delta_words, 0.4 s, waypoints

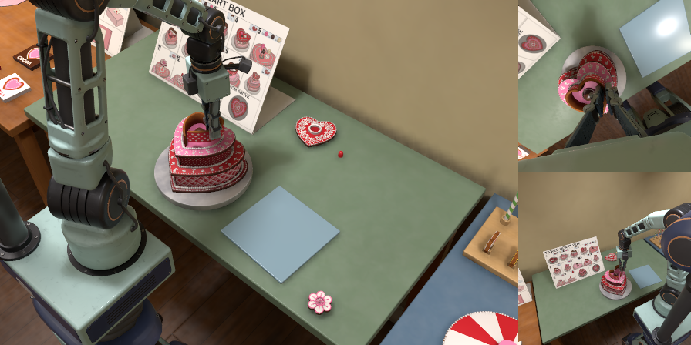R -110 887 935, 0 100 -1, 47 -1 -88, 7. Base. Camera 1074, 0 74 67, 100 1 0

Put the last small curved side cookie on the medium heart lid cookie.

R left 5 down 6 away 2 tipaway 0 open 1 B500500500
